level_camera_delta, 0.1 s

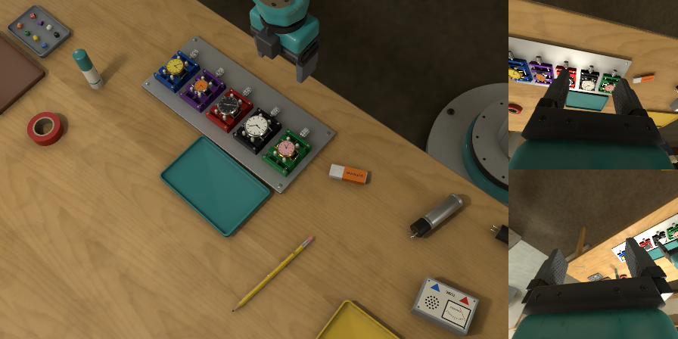R 19 578 873, 0 100 0, 36 0 -93, 94. L -18 763 560, 0 100 0, 75 1 -66, 72. Camera 1699, -8 90 43, 100 9 0

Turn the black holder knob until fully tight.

R500500500 L497517492504500505460
